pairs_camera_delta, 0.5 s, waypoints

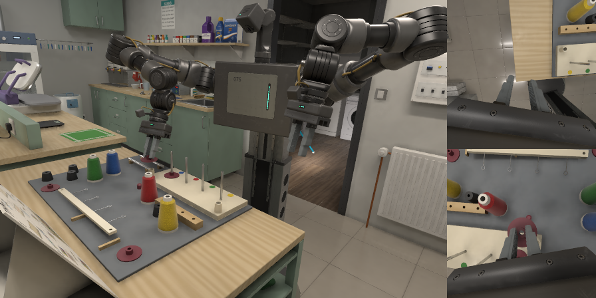R -271 21 1032, -22 97 -10, -90 -17 40, 17. L 187 1 721, -22 96 19, -50 -28 82, 30. Base. Camera 476, 4 -95 -30

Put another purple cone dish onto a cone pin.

R: position x=+173 y=-13 z=-34 rotation rx=-0.4 ry=+16.8 rz=+5.2 grip=-16 | L: position x=+0 y=+0 z=+0 rotation rx=+0.0 ry=+0.0 rz=+0.1 | base forward=+0 left=+0 turn_left=+0.0
